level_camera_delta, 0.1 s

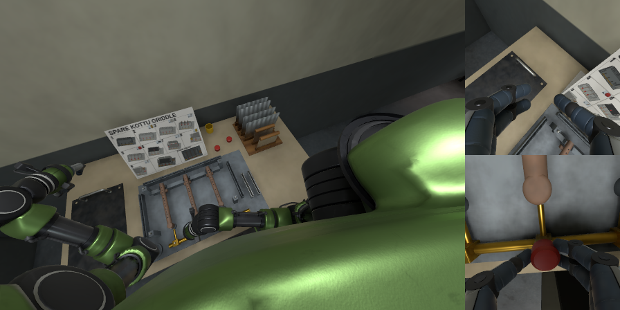R -145 787 35, 0 100 -1, 92 0 39, 24, tips 0 -19 144, 12 21 146, -12 22 146. L -557 515 187, -46 83 31, 48 -6 88, 30, tips 0 24 145, 12 -23 147, -12 -23 147. Base. Camera 845, 0 88 48, 100 0 0

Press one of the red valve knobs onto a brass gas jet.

R500511500500500500485t500527487i500473488m500474489 L500500500500500500501t500501500i500500500m500499500 B500500500
